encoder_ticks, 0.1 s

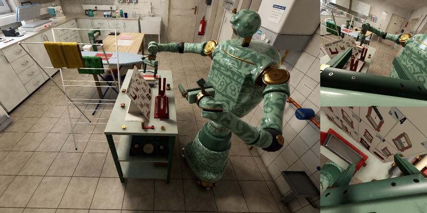R joints 39 73 -27 97 -135 107 -46, 452 -474 235, 20 9 -98, 46 -89 2, 105. L joints 58 42 -35 98 -66 84 -76, 438 103 456, -21 -98 -7, -97 20 9, 110. Torso joints 404. Base. Camera 832 616 834, -31 -70 -64, -92 39 2
2489,2877,1744,3151,511,3260,1520,105,2713,2522,1646,3158,1298,3009,1182,110,404,0,0,2048

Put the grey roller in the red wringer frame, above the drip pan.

2423,2902,1802,3075,534,3207,1521,105,2712,2522,1646,3158,1298,3010,1180,110,404,0,0,2048
